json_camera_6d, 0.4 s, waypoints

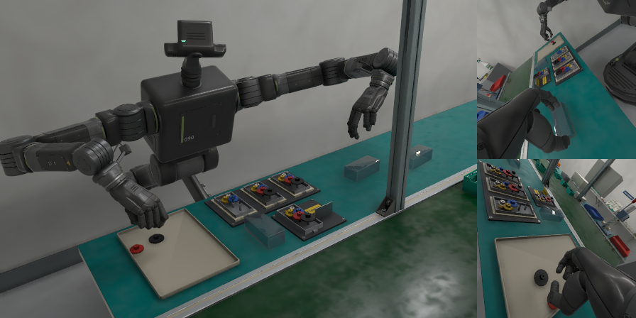R -222 172 1101, 7 90 43, 94 8 -32, 7, tips 18 31 106, 18 63 108, 6 43 74, -10 40 66, -21 39 60. L 384 -88 1382, 6 90 43, 74 -33 59, 59, tips 15 -10 125, 24 -84 125, 6 -84 125, -10 -40 66, -21 -39 60. Base. Camera 661, -7 -90 -43
{"right": {"position": [-0.222, 0.172, 1.101], "rotation": [0.323, -0.432, 0.842, 0.944, 0.082, -0.320], "gripper": 0.007, "thumb": [0.018, 0.031, 0.106], "index": [0.018, 0.063, 0.108], "middle": [0.006, 0.043, 0.074], "ring": [-0.010, 0.040, 0.066], "little": [-0.021, 0.039, 0.060]}, "left": {"position": [0.384, -0.088, 1.382], "rotation": [-0.670, -0.279, 0.688, 0.740, -0.330, 0.586], "gripper": 0.059, "thumb": [0.015, -0.010, 0.125], "index": [0.024, -0.084, 0.125], "middle": [0.006, -0.084, 0.125], "ring": [-0.010, -0.040, 0.066], "little": [-0.021, -0.039, 0.060]}, "base": [0.000, 0.000, 0.000]}

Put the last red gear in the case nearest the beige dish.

{"right": {"position": [-0.254, 0.197, 1.086], "rotation": [0.382, -0.423, 0.822, 0.922, 0.109, -0.372], "gripper": 0.007, "thumb": [0.018, 0.031, 0.106], "index": [0.018, 0.062, 0.108], "middle": [0.006, 0.044, 0.073], "ring": [-0.010, 0.041, 0.065], "little": [-0.021, 0.039, 0.059]}, "left": {"position": [0.384, -0.088, 1.382], "rotation": [-0.670, -0.279, 0.688, 0.740, -0.330, 0.586], "gripper": 0.060, "thumb": [0.015, -0.009, 0.125], "index": [0.024, -0.084, 0.125], "middle": [0.006, -0.084, 0.125], "ring": [-0.010, -0.040, 0.066], "little": [-0.021, -0.039, 0.060]}, "base": [0.000, 0.000, 0.000]}
